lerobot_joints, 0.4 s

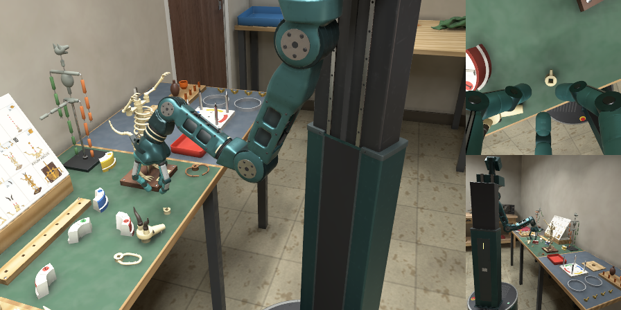R joints 72 15 103 27 -87 141, 260 -385 878, 0 0 -100, -89 46 0, 32, tips 0 -24 152, 21 12 152, -21 12 152. Torso joints 704. Base. Camera 760 601 1592, -54 -68 -50, -77 64 -4
{"j1.pos": 71.6, "j2.pos": 15.1, "j3.pos": 102.6, "j4.pos": 26.7, "j5.pos": -86.9, "j6.pos": 141.5, "grip.pos": 22, "thumb_x.pos": 0.0, "thumb_y.pos": -24.1, "thumb_z.pos": 152.2, "index_x.pos": 20.9, "index_y.pos": 12.1, "index_z.pos": 152.2, "middle_x.pos": -21.1, "middle_y.pos": 12.2, "middle_z.pos": 152.0, "t1.pos": 704.1, "forward.pos": 0.0, "left.pos": 0.0, "turn_left.pos": 0.0}

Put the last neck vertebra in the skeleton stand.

{"j1.pos": 72.9, "j2.pos": 11.2, "j3.pos": 101.8, "j4.pos": 26.6, "j5.pos": -82.6, "j6.pos": 140.0, "grip.pos": 22, "thumb_x.pos": 0.0, "thumb_y.pos": -24.6, "thumb_z.pos": 152.0, "index_x.pos": 21.6, "index_y.pos": 12.0, "index_z.pos": 152.2, "middle_x.pos": -21.5, "middle_y.pos": 12.6, "middle_z.pos": 152.3, "t1.pos": 704.1, "forward.pos": 0.0, "left.pos": 0.0, "turn_left.pos": 0.0}
